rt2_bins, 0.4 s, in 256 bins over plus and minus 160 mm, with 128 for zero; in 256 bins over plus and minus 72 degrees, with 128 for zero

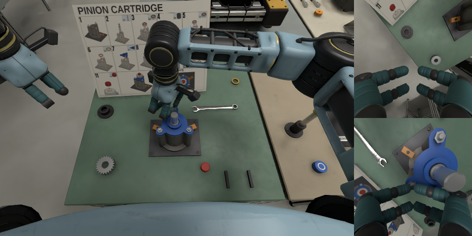R 408 17 103, 0 0 -100, -84 54 0, 4, tips 19 -11 109, 19 9 109, -19 8 109, -19 -8 109. L 372 287 216, 0 0 -100, -60 -80 0, 14, tips 19 15 109, 19 -15 109, -19 -14 109, -19 14 109. Base. Camera 120 0 545, 49 -2 -87, -3 -100 0

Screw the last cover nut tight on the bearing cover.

0 133 123 128 128 128 86 255 128 138 121 128 117 117 128 118 117 128 138 117 128 128 128 128 128 128 224 128 128 128 128 128 128 128 128 128 128 128 128 128 128 128
